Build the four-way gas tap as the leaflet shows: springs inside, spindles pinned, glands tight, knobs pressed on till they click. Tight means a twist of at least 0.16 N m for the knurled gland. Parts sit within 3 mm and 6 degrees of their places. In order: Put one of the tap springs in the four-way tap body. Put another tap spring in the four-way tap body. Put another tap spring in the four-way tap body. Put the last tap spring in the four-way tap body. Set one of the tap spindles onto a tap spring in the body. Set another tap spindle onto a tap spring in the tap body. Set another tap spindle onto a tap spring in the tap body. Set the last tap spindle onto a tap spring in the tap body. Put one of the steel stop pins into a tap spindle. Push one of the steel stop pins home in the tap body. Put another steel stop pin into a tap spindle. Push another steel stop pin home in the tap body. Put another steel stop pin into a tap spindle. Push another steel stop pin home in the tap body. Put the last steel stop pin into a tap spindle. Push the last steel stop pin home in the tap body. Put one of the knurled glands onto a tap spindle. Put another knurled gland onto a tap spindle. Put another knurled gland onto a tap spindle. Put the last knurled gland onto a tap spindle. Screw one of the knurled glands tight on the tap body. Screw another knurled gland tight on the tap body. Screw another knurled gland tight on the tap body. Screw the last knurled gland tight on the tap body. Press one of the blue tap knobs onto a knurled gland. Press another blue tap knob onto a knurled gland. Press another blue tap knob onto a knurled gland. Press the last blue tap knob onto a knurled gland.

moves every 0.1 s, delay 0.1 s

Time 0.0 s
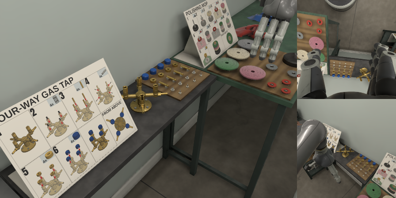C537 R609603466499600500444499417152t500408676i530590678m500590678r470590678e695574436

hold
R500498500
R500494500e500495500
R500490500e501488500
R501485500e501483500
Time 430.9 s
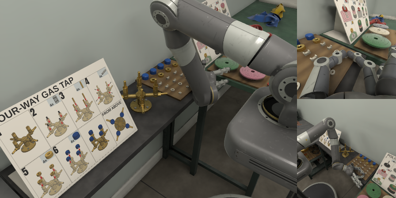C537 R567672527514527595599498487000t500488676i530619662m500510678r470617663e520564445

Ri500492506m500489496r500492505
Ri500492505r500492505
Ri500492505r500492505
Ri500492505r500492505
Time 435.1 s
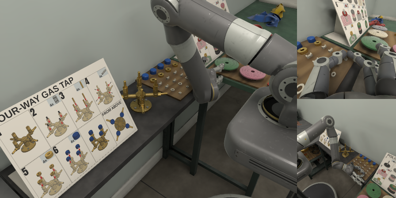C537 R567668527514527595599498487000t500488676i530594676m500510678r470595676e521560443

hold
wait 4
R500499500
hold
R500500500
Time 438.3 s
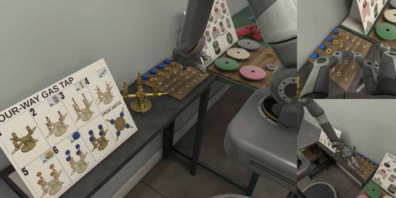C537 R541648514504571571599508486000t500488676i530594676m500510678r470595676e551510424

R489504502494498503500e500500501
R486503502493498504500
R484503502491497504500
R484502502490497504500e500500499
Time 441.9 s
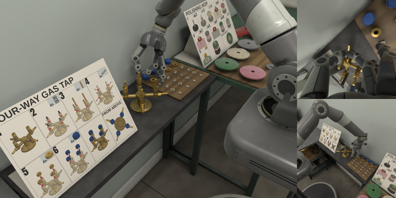C537 R495653501461587471589544511000t500487676i530594676m500510678r470594676e550529450

R496505491
R497504494499499500500
R498502496
R500501499
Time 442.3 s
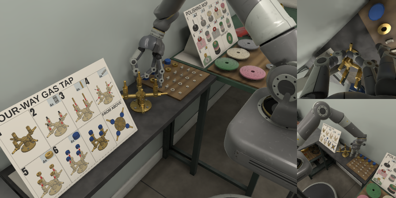C537 R494654498461586469589545511000t500487676i530594676m500510678r470594676e549530450

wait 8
R500500499
hold
R500500498
R500501498
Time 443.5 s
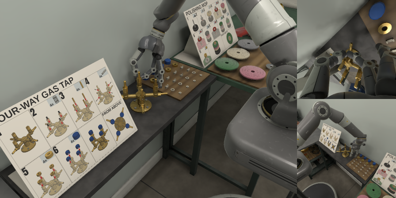C537 R494654497461586469589545511000t500487676i530594676m500510678r470594676e549529450

R500501498
hold
R500499498
hold
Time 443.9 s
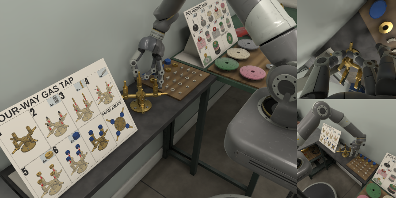C537 R494655497461586469589545511000t500487676i530594676m500510678r470594676e549529449

R501500498
hold
R500500499
hold
hold
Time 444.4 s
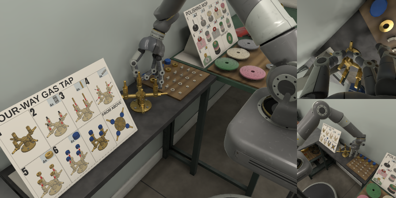C537 R494655496461586469589545511000t500487676i530594676m500510678r470594676e549529449

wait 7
R500500499
hold
R500500499
R500500498
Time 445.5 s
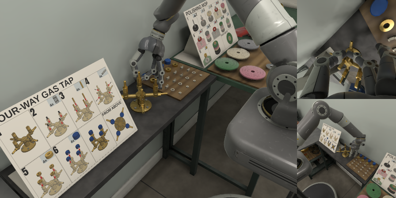C537 R494655496461586469589545511000t500487676i530594676m500510678r470594676e549529449

hold
hold
R500500498
hold
R500500500
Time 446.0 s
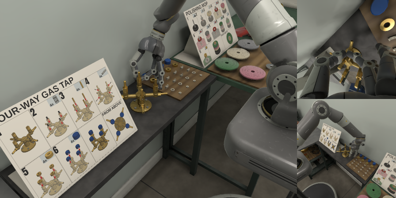C537 R494655495461586469589545511000t500487676i530594676m500510678r470594676e549528449

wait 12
R500500500
hold
hold
Rt500507497m500490496
R500500499
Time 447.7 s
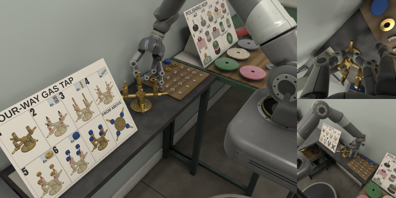C537 R494655495461586469589545511000t500487676i530594676m500510678r470594676e549528449

hold
R501500498
hold
R500501497
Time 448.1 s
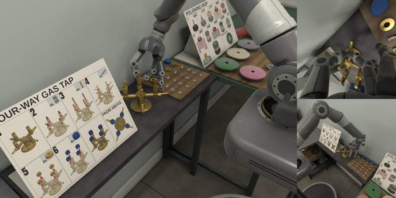C537 R494655495460586469589545511000t500488676i530594676m500510678r470594676e549528449

hold
hold
hold
R500500497
hold
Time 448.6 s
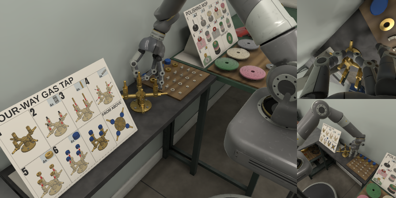C537 R494655495460586469589545511000t500488676i530594676m500510678r470594676e549528448

hold
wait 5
R500501498
hold
R500500498502500499500
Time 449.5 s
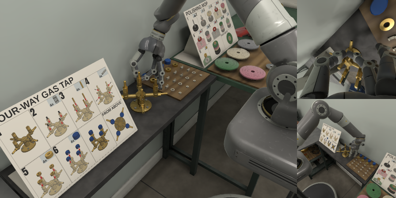C537 R494655495460586469589545511000t500488676i530594676m500510678r470594676e549528449

R500500498504501498500
R499499498505502497500
R499499498505502496500
R499499498505501496500
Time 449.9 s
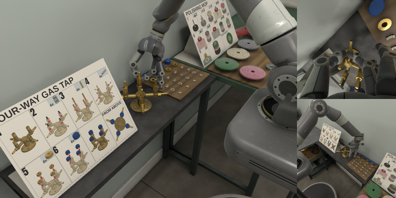C537 R494655495464590476591540512000t500488676i530594676m500510678r470594676e547525444

R499499498506501497500
R499500498506502497500
R500500498505502496500
hold
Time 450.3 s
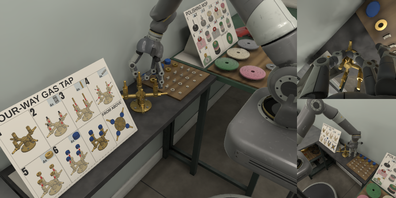C537 R494655495468593484593534513000t500488676i530594676m500510678r470594676e545523439

hold
R500500499
R500500498
hold
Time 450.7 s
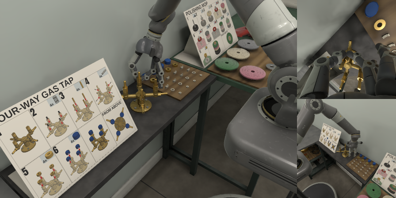C537 R494655494468594485593534513000t500488676i530594676m500510678r470594676e545522438

hold
hold
hold
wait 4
R500500498t500509496i500501500m500487494r500501500
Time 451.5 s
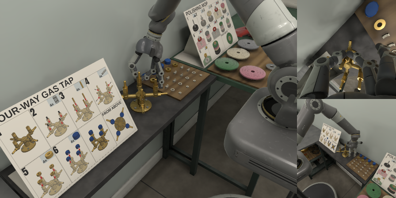C537 R494654494468594485593534513000t500488676i530594676m500510678r470594676e545522438

Rt500512495i500502499m500481491r500502499
R500500497t500513494i500501500m500480490r500501500
hold
R501500496i500499500r500499500
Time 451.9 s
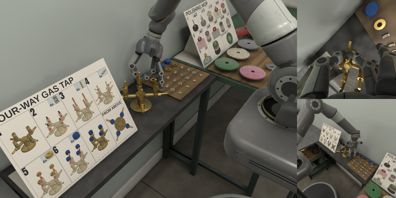C537 R494654494468594485593534512000t500488675i530596676m500509678r470596676e545522438

hold
R500500495
R500500494
hold
hold
R501500493
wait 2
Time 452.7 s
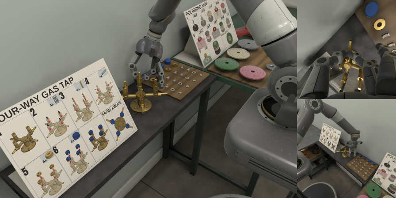C537 R494654494468594486593534512000t500488675i530594676m500509678r470595676e545522437

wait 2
R500500495
R500500497t500509496m500485493
Rt500503499m500495498
R500500497t500499500m500501500
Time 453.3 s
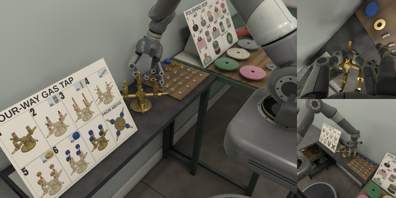C537 R494654494468594486593534513000t500488675i530594676m500510678r470595676e545522437

Rt500498500m500502500
Rt500497500m500503500
Rt500497500
Rt500497500i500502499m500503500r500502499
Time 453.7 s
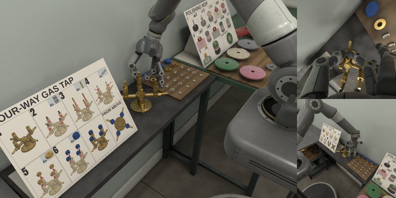C537 R494654494468594485593534513003t500486676i530594676m500512678r470595676e545522437

hold
R500500499
R500500501
R500500504t500500499
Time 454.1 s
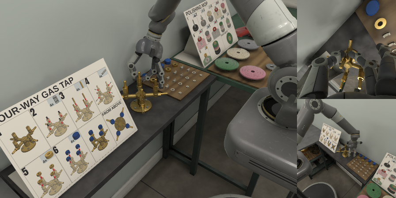C537 R494654494468594485593534513008t500483676i530596675m500515678r470596675e545522438

R500500504501501500500
R499499504503501500500i500506498r500506498
R499498503504502501500t500500501i500517491r500514492
R499498503504503501500t500500501i500520488r500517490
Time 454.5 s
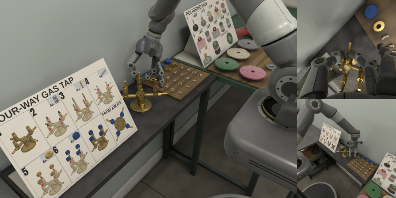C537 R494654496468594489593534512008t500483675i530602673m500515678r470602673e545522437

R498499503504502500500i500516489r500516490
R496499502503502500500i500513490r500513491
R495498501502501500500i500509493r500511492
R496497501r500507494
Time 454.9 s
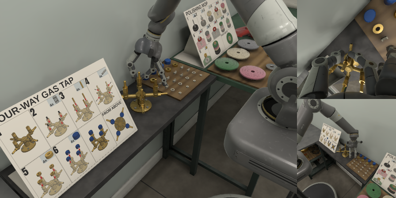C537 R492654497467594494594533511008t500483676i530621660m500515678r470620661e544521435

R496498501501501500500i500503497r500505496
R495499500
R496498500i500501499r500503497
Rr500502498
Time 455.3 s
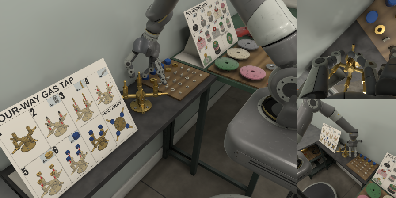C537 R490653497467594495594533511008t500483676i530624657m500515678r470624658e544521434

R500499500501500501500
R500500500r500503498
R500500500500500500500
Rr500502498
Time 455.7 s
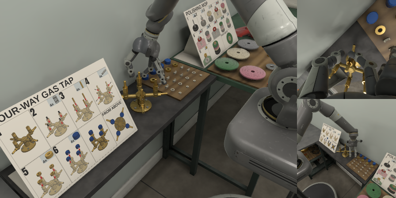C537 R490653497467594495594534511008t500483676i530624657m500515678r470624658e544520434

hold
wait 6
R501500499
R501500498
R500500498
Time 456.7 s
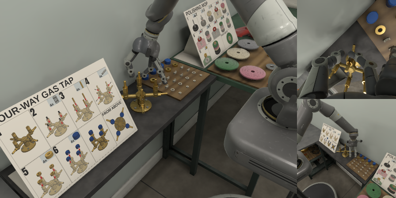C537 R490653497467594495594534511008t500483676i530624657m500515678r470625656e544520434

R500500498
R500500497
hold
R500500497
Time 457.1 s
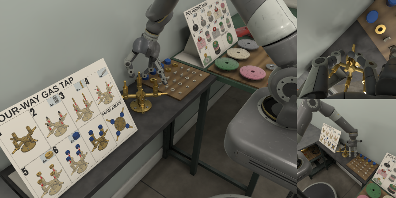C537 R490653496467594496594534511008t500483676i530624657m500515678r470625656e544520433

R501500496
R501500496
R500500495
R500501495
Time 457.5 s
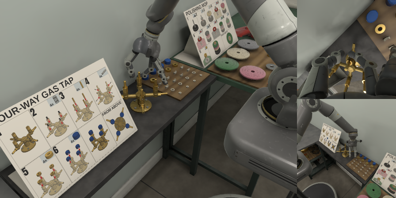C537 R491652496467594496594534511009t500483676i530624657m500515678r470625657e544519433

R500501495
R500501494
hold
R500501493
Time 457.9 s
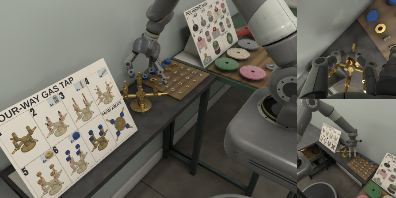C537 R491652495467594496594534511009t500483676i530624657m500515678r470625657e544519433

R500501493
R500501493
R500501492
hold
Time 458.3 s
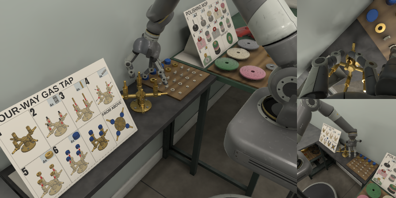C537 R491652495466594496593534511009t500483676i530624657m500515678r470625657e545519432

R500501492
hold
hold
R499501499
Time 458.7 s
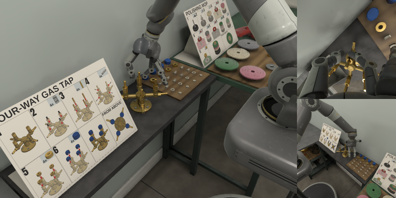C537 R491652494467594496593534511009t500483676i530624657m500515678r470625657e545519432

R499501504
R499500507
R500498509m500499501
R501496509m500499500
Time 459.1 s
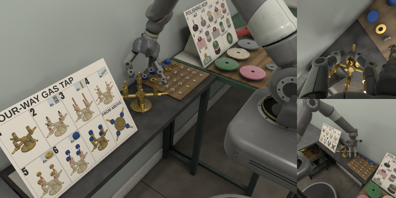C537 R490652497467594495594533511009t500483676i530624657m500515678r470625657e544520434

R501494508m500499500
R501496505m500500499
hold
Rm500501500
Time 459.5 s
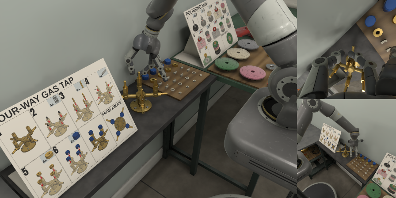C537 R491651499467594495594534511008t500483676i530624657m500515678r470625657e544520434

hold
R500500500500501500500t500499500m500502501
R502500502499504499500m500501500
R506500504499507498500t500497500m500503500
R509501507498511498500t500497500
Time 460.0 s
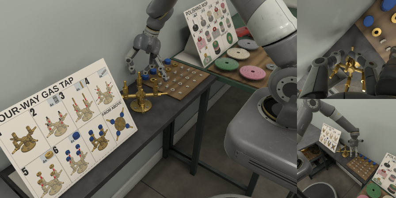C537 R492651500468595496595532505010t500482676i530624657m500516678r470625657e544520434

R511501510497515497500t500496500m500504500
R513501511497517497500
R512502510498517497500t500496500m500503500
R512502510498516496500m500503500
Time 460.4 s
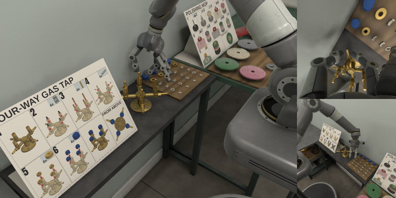C537 R497651505471596500594528480018t500478676i530624657m500520678r470625657e543521433

R511502510497516496500t500496500m500503500
R509503509497516496500
R508503508497516496500t500497500m500503500
R507503506497516497500m500502500
